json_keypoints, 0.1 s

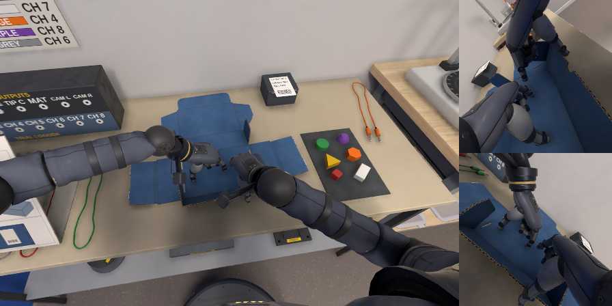R 429 -87 53, 15 4 -99, 97 21 15, 72, tips 14 -15 122, 15 101 125, 7 43 74, -10 41 66, -21 39 59. L 484 -5 16, 1 0 -100, -23 97 0, 58, tips 15 2 124, 15 -97 125, 6 -44 74, -10 -40 66, -22 -39 60. Camera 119 -12 617, 58 -9 -81, -15 -99 0
{"right": {"points": [412.0, -91.7, 172.1, 384.9, -97.0, 46.5, 473.9, -77.3, 60.3], "thumb": [14.3, -15.2, 121.9], "index": [14.9, 100.7, 125.3], "middle": [6.6, 43.2, 74.0], "ring": [-9.8, 40.7, 66.3], "little": [-21.1, 38.9, 59.5]}, "left": {"points": [483.0, -4.2, 135.7, 474.8, 33.2, 15.5, 492.4, -42.3, 15.9], "thumb": [14.6, 2.4, 123.7], "index": [14.5, -96.6, 125.4], "middle": [6.1, -43.8, 74.4], "ring": [-9.6, -39.8, 65.7], "little": [-21.6, -39.0, 59.7]}}

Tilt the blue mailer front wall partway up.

{"right": {"points": [446.9, -86.3, 170.0, 408.2, -94.8, 50.5, 482.8, -77.9, 49.6], "thumb": [15.4, -3.5, 125.5], "index": [15.0, 100.7, 124.7], "middle": [6.6, 43.2, 74.1], "ring": [-9.8, 40.8, 66.4], "little": [-20.8, 38.9, 59.4]}, "left": {"points": [482.9, -2.0, 126.7, 474.4, 34.1, 6.7, 491.1, -38.4, 6.8], "thumb": [15.1, 2.1, 124.4], "index": [15.9, -92.5, 126.2], "middle": [6.1, -44.1, 73.9], "ring": [-9.6, -39.8, 65.2], "little": [-21.5, -39.1, 59.8]}}
